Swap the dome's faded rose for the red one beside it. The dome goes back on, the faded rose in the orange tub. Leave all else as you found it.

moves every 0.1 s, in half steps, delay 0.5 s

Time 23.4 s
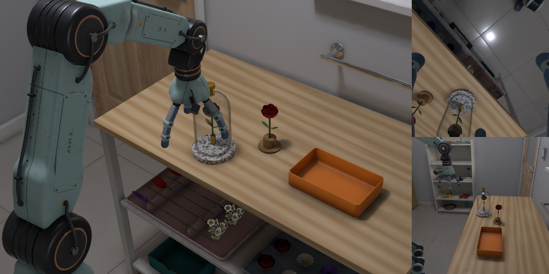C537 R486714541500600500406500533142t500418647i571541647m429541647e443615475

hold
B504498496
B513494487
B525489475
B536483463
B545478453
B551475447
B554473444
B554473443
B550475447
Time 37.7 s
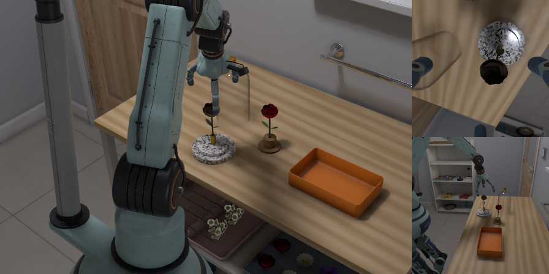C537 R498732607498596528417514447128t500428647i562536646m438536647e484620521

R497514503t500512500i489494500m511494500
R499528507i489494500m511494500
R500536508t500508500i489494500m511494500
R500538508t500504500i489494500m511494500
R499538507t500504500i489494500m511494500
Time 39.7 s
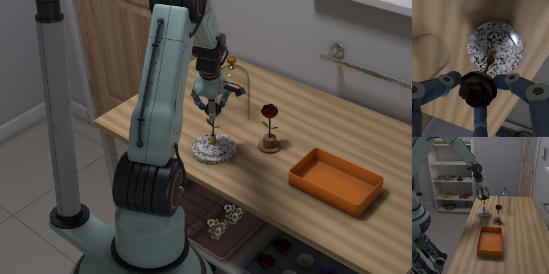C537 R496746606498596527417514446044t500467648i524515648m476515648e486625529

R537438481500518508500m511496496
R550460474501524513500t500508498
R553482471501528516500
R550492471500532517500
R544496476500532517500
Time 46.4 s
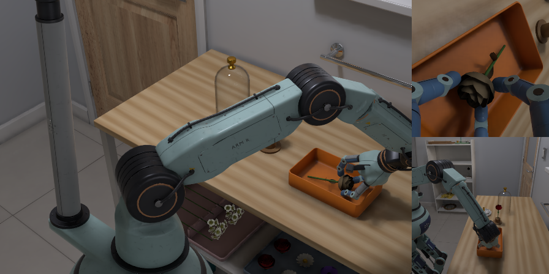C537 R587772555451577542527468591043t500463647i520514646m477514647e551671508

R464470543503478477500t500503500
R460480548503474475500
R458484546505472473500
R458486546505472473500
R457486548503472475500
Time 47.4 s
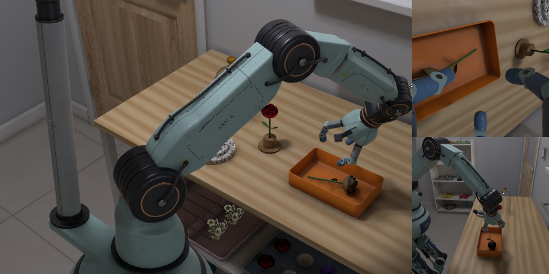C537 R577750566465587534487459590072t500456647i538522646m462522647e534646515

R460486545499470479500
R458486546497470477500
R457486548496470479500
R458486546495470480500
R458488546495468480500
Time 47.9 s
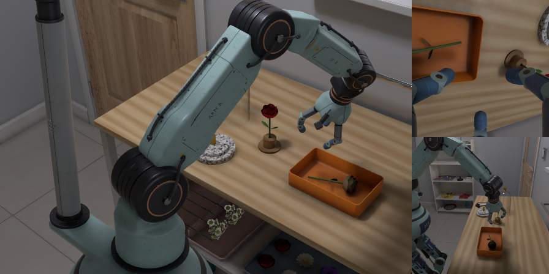C537 R566746579477594526454466582072t500456647i538522646m462522647e522638521

R457486548495468480500
R456486549493468482500
R450486555493472484500
R446484562495478486500
R453486552497488491500
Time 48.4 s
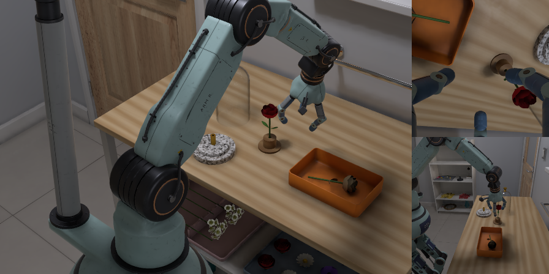C537 R555743591490598519427480565072t500456647i538522646m462522647e511634526

R464490538499494496500
R483494520
hold
R500500500
R500500500
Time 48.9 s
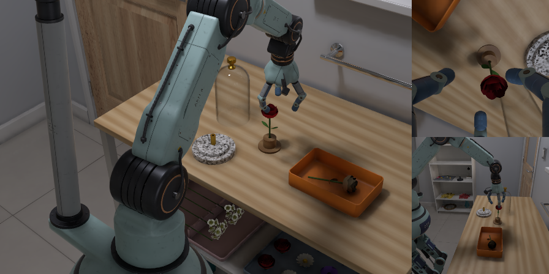C537 R543739604501599512411495546072t500456647i538522646m462522647e504634532

R499502501t500505500i496498500m504497500
R499518501
R499536501t500505500i496498500m505497500
R499548501t500505500i496498500m505497500
R500550503t500505500i496497500m505497500
R500542503t500505500i496497500m505497500
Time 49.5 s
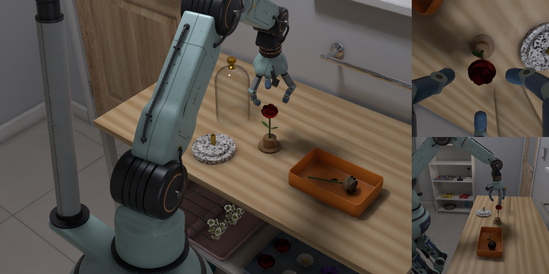C537 R538738609503599512410497543072t500456647i538522646m462522647e501635534

R501530501t500505500i496497500m505497500
R500516500t500505500i496498500m505497500
Rt500505500i496498500m505497500
Rt500505500i496498500m505497500
Rt500501500i498499500m503499499
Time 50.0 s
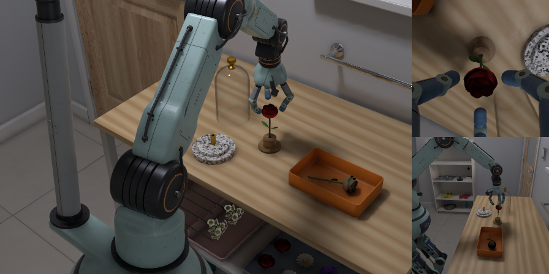C537 R538748610503599512410497543056t500464647i532518647m469518647e503640538

Rt500504498i494497498m507496497
Rt500508497i490494496m511494495
R500498500t500509496i488493495m512493495
R500484500t500509497i489494496
R500466500
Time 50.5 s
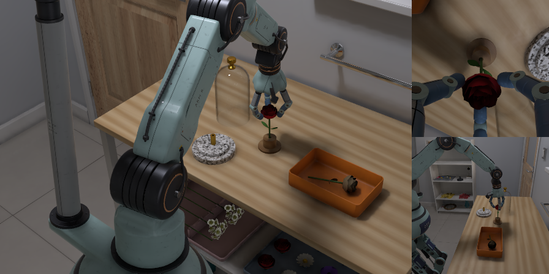C537 R538751610503599512410497543046t500470647i528516647m474515648e503641539

R500444500
R499428501499498501500
R489428500499488501500
R477440500500478500500
R466454500500470500500
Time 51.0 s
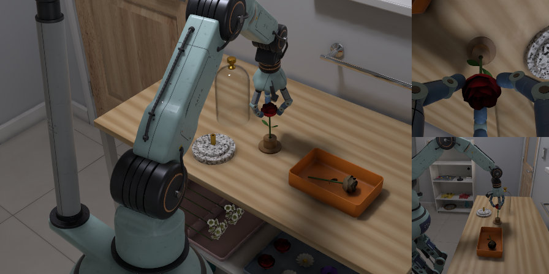C537 R538748610503599512410497543044t500471646i527515646m475515646e503639538

R458468497500466500500
R449482497500464500500
R446490497499464501500
R443494496499464501500
R443496496500466500500
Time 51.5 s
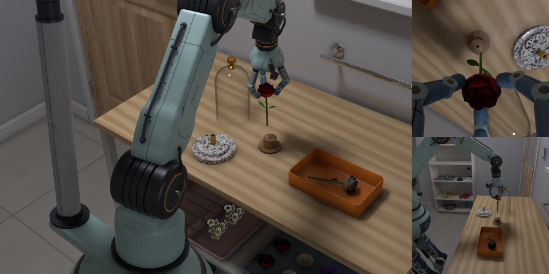C537 R533731610501599512405497530044t500471646i527515646m475515646e499632532

R443498496501466501500
R445498495501464501500
R443498496500464500500
R445502498499466501500
R442510498499472501500
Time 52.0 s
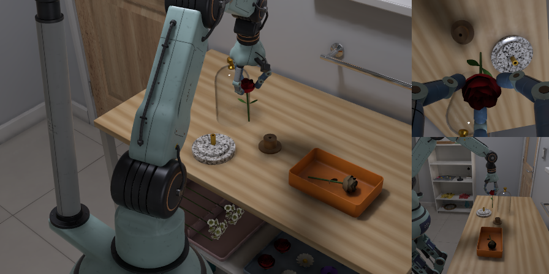C537 R518728608497599511400498496044t500471646i527515646m475515646e493627529

R443518496500482500500
R458528497500490500500
R477532497
R490522498
hold
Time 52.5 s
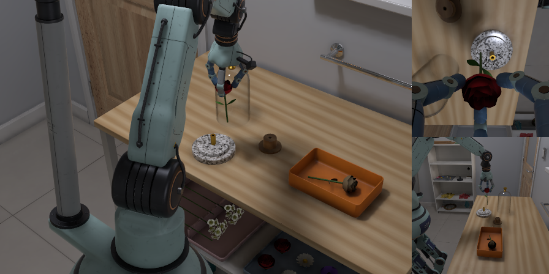C537 R503728607493599510406497465044t500471646i527515646m475515646e487625528

hold
hold
R504504499501500504500
R506510497501500507500
R503512497501500507500
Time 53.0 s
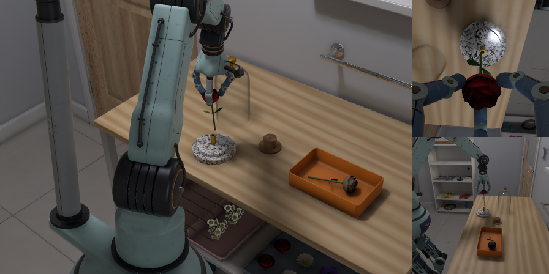C537 R496734607493599509408497461044t500471646i527515646m475515646e486626529

R501510499503500506500
R501510499
R500510500
R497510503
R496512501
R499516499
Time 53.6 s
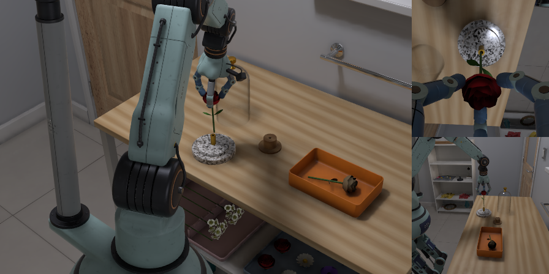C537 R497736606489599510408494461044t500471646i527515646m475515646e487626530

R501520499
R501522499t500508498i488495496m511493496
R500522500
R500522500
R500520500
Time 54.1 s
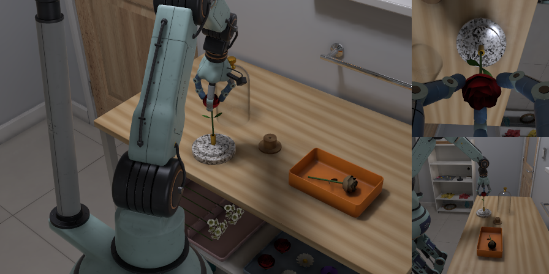C537 R496739606488599511408493461044t500471646i527515646m475515646e488627531

R500512500
hold
hold
R500498500t500506498i492496497m509495497
R500494500t500502499i497498499m503498499
